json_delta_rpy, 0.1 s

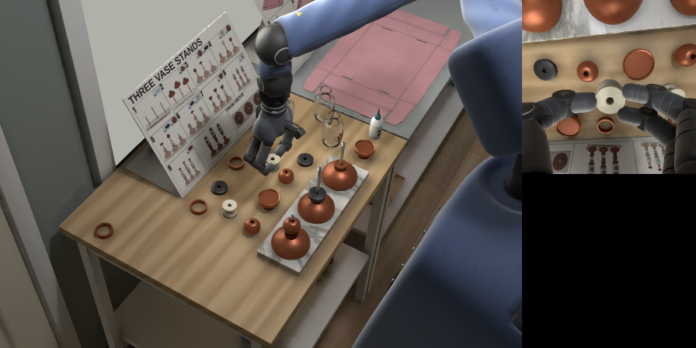R 710 -170 102, 1 0 -100, -14 99 0, 26, tips 0 -26 158, 15 24 160, -15 21 160. Base. Camera -178 660 1399, 50 -45 -74, -66 -75 1

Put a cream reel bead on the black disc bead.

{"arm": {"position": {"x": -20.2, "y": -3.4, "z": 19.9}, "grip": 0.07, "middle": {"middle_x": 0.0, "middle_y": 0.0, "middle_z": -1.0}}}
